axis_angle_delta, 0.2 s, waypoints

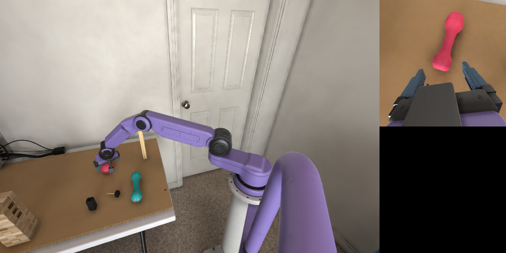R 734 91 81, 52 -16 -84, -31 -95 0, 94. Camera 21 460 701, 40 -77 -50, -89 -46 0

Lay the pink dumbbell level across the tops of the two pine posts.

position: 1.2 -0.2 -2.0; rotation: -0.85 -0.52 -0.03 0.3
